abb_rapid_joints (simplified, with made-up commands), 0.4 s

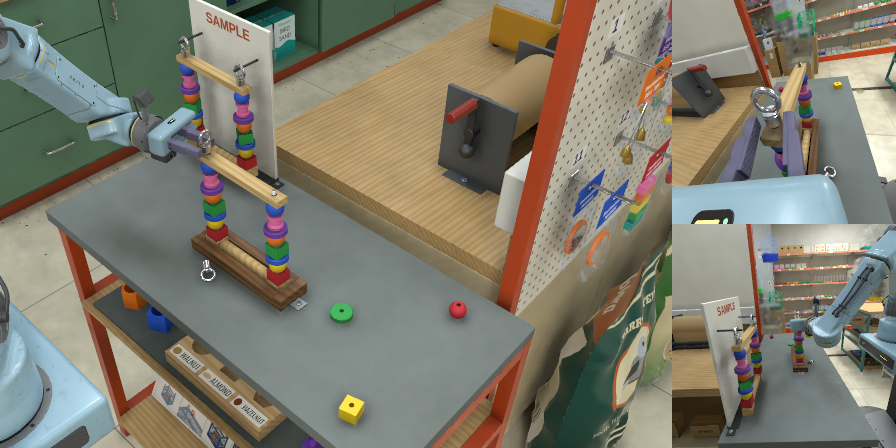R joints -53 52 -27 101 -91 98 -65, 545 115 238, 27 -96 -3, -96 -27 -1, 27. Torso joints 577. Camera -66 -765 963, 57 51 -65, 68 -73 2
MoveAbsJ [-52.9,52.4,-26.8,101.3,-91.2,97.8,-64.6], v10, fine, tool0;
g_MoveTo 27.3;
Set_torso [577.0];

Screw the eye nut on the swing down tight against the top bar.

MoveAbsJ [-50.0,41.1,-20.2,102.9,-84.6,89.6,-67.2], v150, fine, tool0;
